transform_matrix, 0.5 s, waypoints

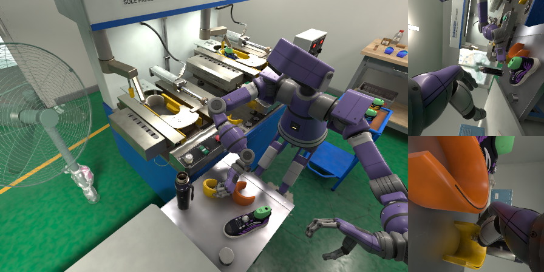R 588 -78 33, 57 -55 -61, 71 70 2, 0, tips 14 39 123, 16 60 125, 6 45 62, -10 43 56. L 606 333 251, 66 -38 -64, 17 92 -36, 57, tips 15 -11 124, 21 -83 125, 4 -83 125, -12 -84 122. Camera 1021 241 887, -53 -50 -68, -71 71 3
right matrix: -0.416 0.710 0.568 0.588 0.446 0.704 -0.553 -0.078 -0.792 0.023 -0.610 0.033; gripper: 0.000; thumb: 0.014 0.039 0.123; index: 0.016 0.060 0.125; middle: 0.006 0.045 0.062; ring: -0.010 0.043 0.056
left matrix: -0.727 0.172 0.665 0.606 -0.130 0.916 -0.380 0.333 -0.674 -0.362 -0.644 0.251; gripper: 0.057; thumb: 0.015 -0.011 0.124; index: 0.021 -0.083 0.125; middle: 0.004 -0.083 0.125; ring: -0.012 -0.084 0.122

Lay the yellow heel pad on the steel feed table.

right matrix: -0.410 0.715 0.567 0.588 0.455 0.699 -0.552 -0.078 -0.790 0.032 -0.612 0.034; gripper: 0.020; thumb: 0.014 0.020 0.123; index: 0.015 0.075 0.125; middle: 0.006 0.045 0.064; ring: -0.010 0.041 0.061
left matrix: -0.731 0.171 0.660 0.606 -0.128 0.917 -0.379 0.333 -0.670 -0.361 -0.648 0.250; gripper: 0.058; ring: -0.012 -0.083 0.122
